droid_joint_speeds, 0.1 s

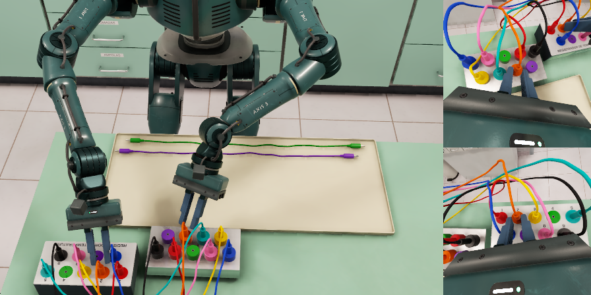R joints 92 17 -114 47 90 -35 26, 752 -163 86, 64 13 -76, 21 -98 1, 18. L joints 94 17 -109 75 66 -43 50, 654 18 95, 60 -26 -76, -41 -91 -1, 18. Torso joints 346. Base. Camera 1361 128 1114, -68 -3 -74, -5 100 0

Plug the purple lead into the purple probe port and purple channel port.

[0.52, 0.43, -0.06, 0.97, -0.13, -0.52, 0.10, 0.84, 0.39, 0.35, 0.09, 0.64, 0.40, -0.51, -0.32, 0.84, -0.001, 0.000, 0.000, 0.00]
